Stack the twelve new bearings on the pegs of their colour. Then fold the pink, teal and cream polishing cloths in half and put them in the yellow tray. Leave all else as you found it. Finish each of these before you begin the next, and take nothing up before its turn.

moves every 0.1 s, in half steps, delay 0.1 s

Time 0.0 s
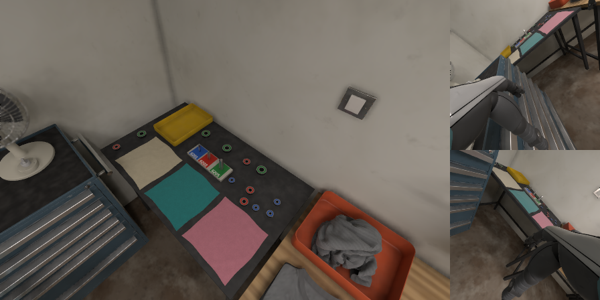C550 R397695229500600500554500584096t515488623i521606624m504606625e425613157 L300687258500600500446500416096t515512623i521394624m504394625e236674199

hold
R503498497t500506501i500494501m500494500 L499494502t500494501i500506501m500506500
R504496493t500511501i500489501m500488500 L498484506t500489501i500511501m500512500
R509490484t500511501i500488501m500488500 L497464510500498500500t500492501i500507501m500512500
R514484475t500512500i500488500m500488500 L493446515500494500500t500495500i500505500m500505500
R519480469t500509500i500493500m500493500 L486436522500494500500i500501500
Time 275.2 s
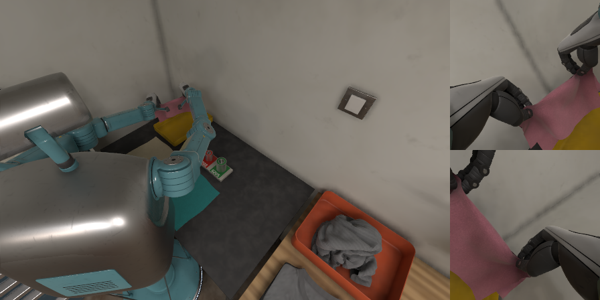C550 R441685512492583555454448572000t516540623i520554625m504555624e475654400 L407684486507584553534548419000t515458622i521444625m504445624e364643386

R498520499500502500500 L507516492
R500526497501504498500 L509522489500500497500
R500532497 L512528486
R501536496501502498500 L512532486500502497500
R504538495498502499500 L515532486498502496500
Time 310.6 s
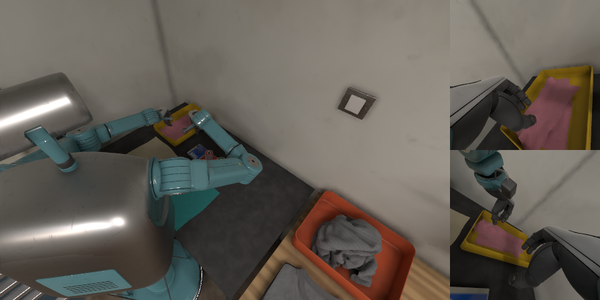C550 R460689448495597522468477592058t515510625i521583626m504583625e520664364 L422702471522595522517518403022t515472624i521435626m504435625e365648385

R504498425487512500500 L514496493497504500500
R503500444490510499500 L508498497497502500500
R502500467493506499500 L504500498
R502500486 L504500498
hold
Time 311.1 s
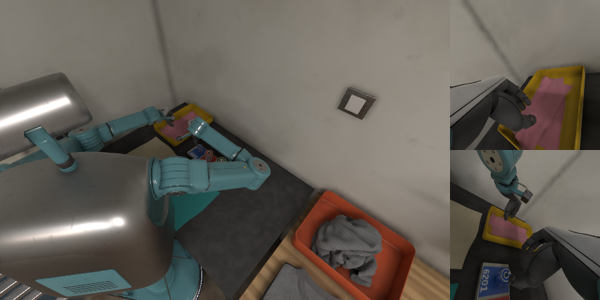C550 R461688430497599514477486596058t515510625i521583626m504583625e526660357 L425701470522596519515516402022t515472624i521435626m504435625e368647384

L500500500
R500500500
hold
L497500500
L494500500 B500500498
L492500501 B500500497
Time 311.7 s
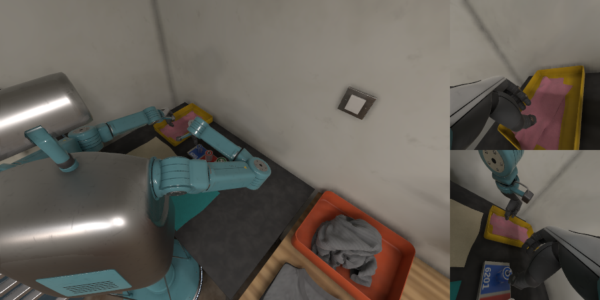C550 R462688429497599513477486596058t515510625i521583626m504583625e526660357 L425701470522596519515516402022t515472624i521435626m504435625e368647384

L492500501 B500500496
L489500501500498500500 B500500495
L486500501 B500500494
L483500501500496500500 B500500493
L480500501 B500500492
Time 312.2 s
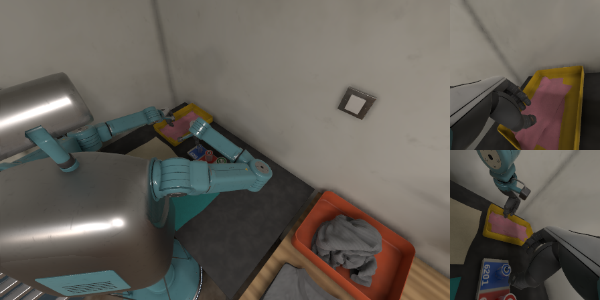C550 R464688428497599513479486597058t515510625i521583626m504583625e527660355 L425701470522596519514516402022t515472624i521435626m504435625e366648386

L479500503500496500500 B500500491
L476500503500496500500e478496507 B500500490
L475500502500496500500 B500500489
L470500504500494500500 B500500488
L469500502500494500500 B499500487
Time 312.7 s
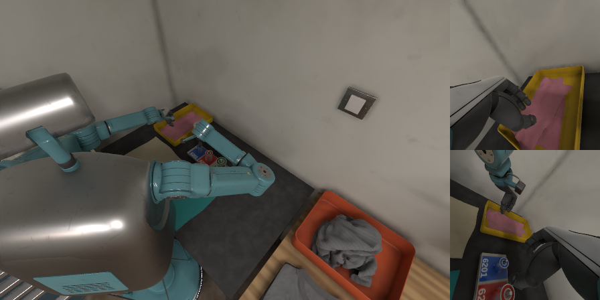C550 R469688426497599513483486598058t515510625i521583626m504583625e529660350 L425701470522596519514516402022t515472624i521435626m504435625e363648389

L466500503499494502500 B499500486
L463500503499494502500 B500500485
L463500503500494500500 B500500484
L459502504500494500500 B500500483
L458500503500492500500 B500500482
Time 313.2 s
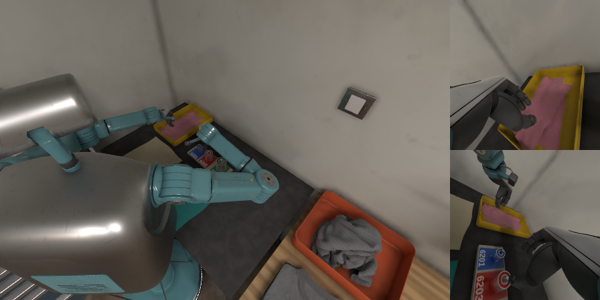C550 R476688422498599513489486598058t515510625i521583626m504583625e531660341 L425701470522596518514516402022t515472624i521435626m504435625e359649393

L458500503500492500500 B500500482
L456500505500492500500e464496506 B500500481
L454500505500492500500 B500500480
L452500504500492500500 B500500480
L449500504500492500500 B499500479
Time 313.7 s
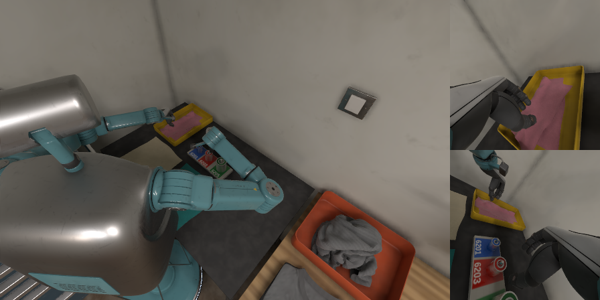C550 R484688417499599514496486599058t515510625i521583626m504583625e533660334 L425701470522596519514516402022t515472624i521435626m504435625e356649398

L448500505500490500500 B499500478
L446500504500490500500 B500500478
L448500505499490502500 B500500478
L445502506499490502500e459496502 B500500477
Re503494500 L446500504498490499500e456494502 B500500477
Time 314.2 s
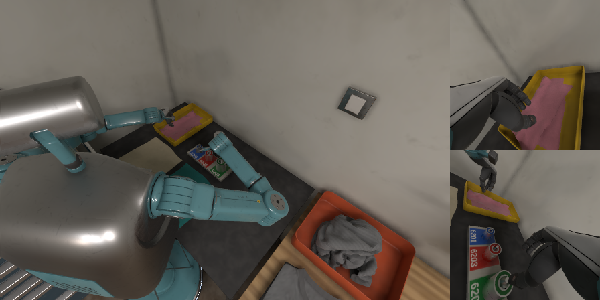C550 R494688409500599514505486599058t515510625i521583626m504583625e535660321 L425701470521596519514516402022t515472624i521435626m504435625e353650403

L445500503500490500500 B500500477
L444500504500490500500 B500500476
L444502504500492500500 B499500476
L444500504500490500500 B499500476
L442500503500490500500 B500500476
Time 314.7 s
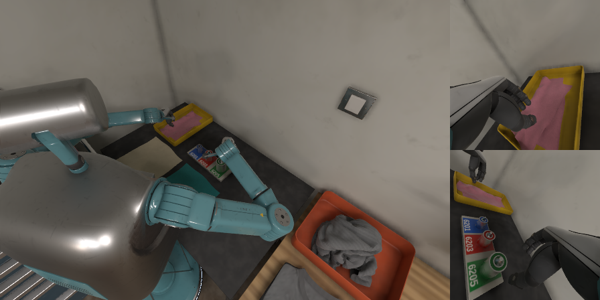C550 R502688401502599513513486598058t515510625i521583626m504583625e536660311 L425701469522596519514516402022t515472624i521435626m504435625e351650407

L442500506500490500500e457494498 B500500475
L441502507499490502500e459492499 B500500475
L442498506500490500500e460494497 B500500476
L444500504500490500500 B500500476
L444500504500490500500 B499500476
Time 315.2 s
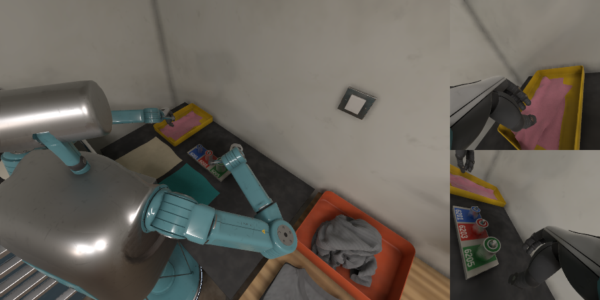C550 R511688391503599513523486596058t515510625i521583626m504583625e536660298 L425701470522596519514516402022t515472624i521435626m504435625e349649412

R500502500 L444500504500490500500 B499500476
L444500504500490500500 B500500476
L444502504499490502500 B500500476
L445502506499490502500 B500500477
L446498504500490500500e461490496 B500500477
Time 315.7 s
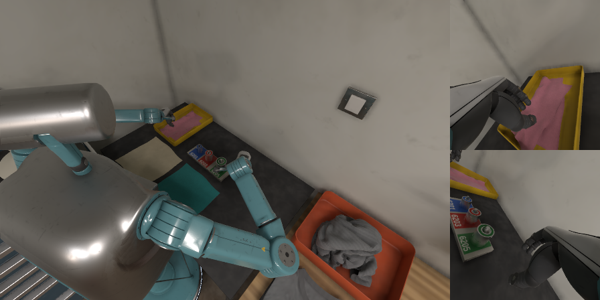C550 R518689381504599513531486594058t515510625i521583626m504583625e535660286 L425701470522596519514516402022t515472624i521435626m504435625e348649416

L446500504500490500500 B500500477
L448500505500490500500 B500500478
L449500504500492500500 B500500479
L451500505500492500500 B499500479
L452500504500492500500 B499500480
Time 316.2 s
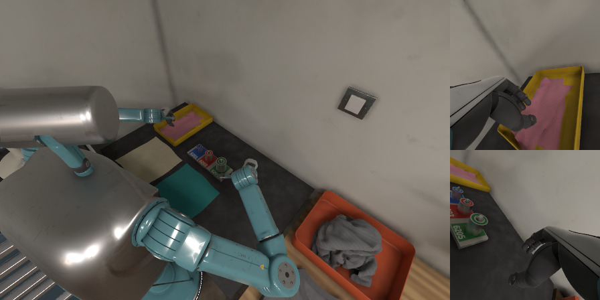C550 R524689371505599513539486591058t515510625i521583626m504583625e533660275 L425701470522596519514516402022t515472624i521435626m504435625e347648420

L453500502500492500500 B500500480
L455500503499492502500 B500500481
L458502506499492502500 B500500482
L459500504500492500500e471488496 B500500483
L461500503500492500500 B500500483
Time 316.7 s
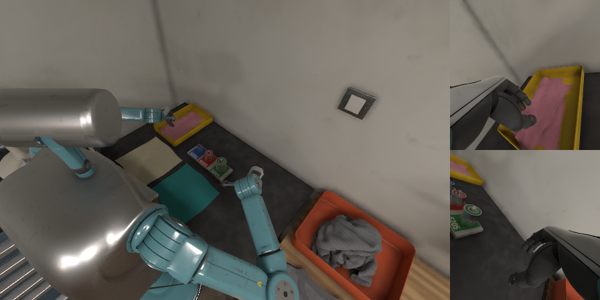C550 R529689361506599512547486587058t515510625i521583626m504583625e529660264 L425701470522596519514516402022t515472624i521435626m504435625e347646423

L463500503500494500500 B500500484
L465500504500494500500 B500500485
L466500503500494500500 B500500486
L468500504500494500500 B499500487
L472500502500494500500 B499500488
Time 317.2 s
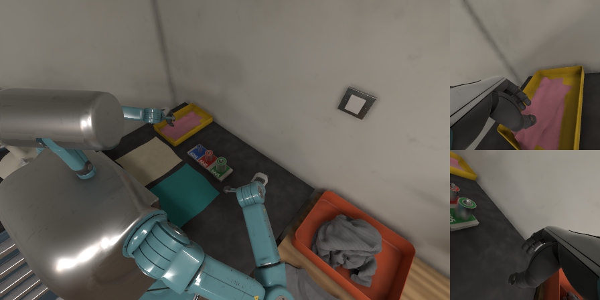C550 R532688355507599512551486585058t515510625i521583626m504583625e527660258 L425701470522596519514516402022t515472624i521435626m504435625e347645425

L475500502 B500500489
L476500503500496500500 B500500489
L478500505500496500500 B500500490
L480500501500496500500 B500500492
L483500501 B500500493
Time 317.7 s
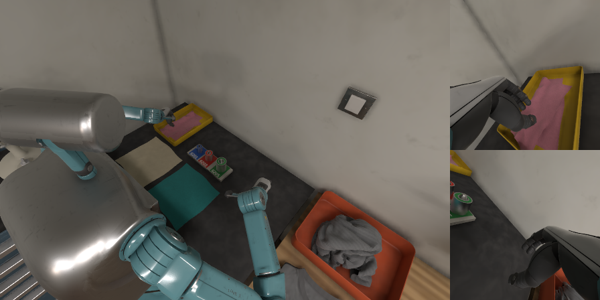C550 R534688349507599511555486583058t515510625i521583626m504583625e525660253 L426701470522596519514516402022t515472624i521435626m504435625e347644426

L486502501499498502500 B500500494
L489500501 B500500495
L492500501500498500500 B500500496
L494500500
L494500500 B500500499
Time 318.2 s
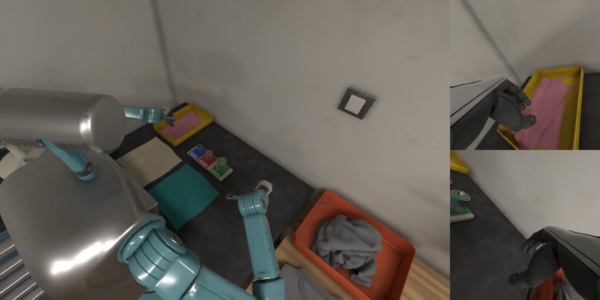C550 R534688347508599511556486582058t515510625i521583626m504583625e524660250 L426701470522596519514516402022t515472624i521435626m504435625e347643427

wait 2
L500500500
Lt500503500i500495500m500499500
Lt500519502i500477500m500487501
Lt498539498i500456493m500466498
Lt499550489i500451486m500452491
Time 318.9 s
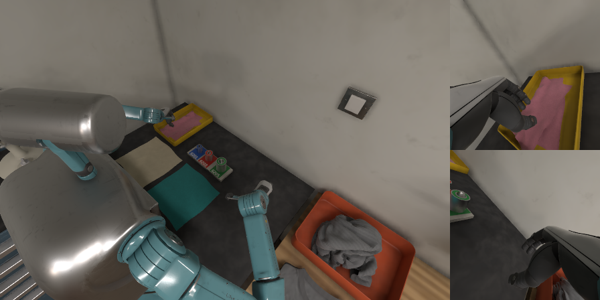C550 R534688347508599511556486581058t515510625i521583626m504583625e524660250 L425701470522596519514516402033t515477625i521427626m504431625e347643426

Lt499544483i500460483m500452484
Lt501528483i500477487m500470487
Lt502513490m500486492
Lm500494495
Lt501500500i500500501m501498499
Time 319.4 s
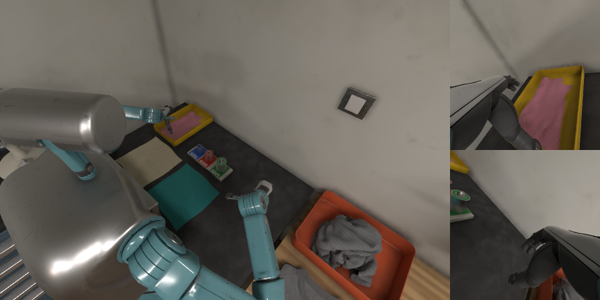C550 R534688347508599511556486581058t515510625i521583626m504583625e524660250 L425701470522596519514516402096t515535608i522371608m504373610e347643426

L502502501500502500500t500500499i500500501m501499499
L503504505500506503500
L505508512498516506500
L506510521498524509500
L508512525497528510500
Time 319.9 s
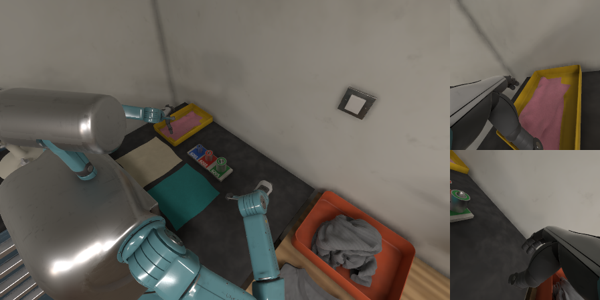C550 R534688347508599511556486581058t515510625i521583626m504583625e524660250 L426702471521596517508515402096t515536606i521371608m504371609e347643426

L509514526497530510500i500500499
L510514525497532510500
L510514525497532510500t500500501
L510514525495530512500
L509516523497530513500
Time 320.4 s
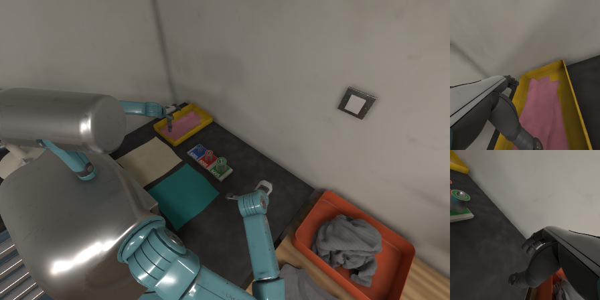C550 R534688347508599511556486581058t515510625i521583626m504583625e524660250 L428706477514599509479512403096t515536607i521371608m505371609e348642427

L509514523498532511500
L509514521497532510500
L507520519497528510500
L507528519498524509500
L507540519499520507500e532506506
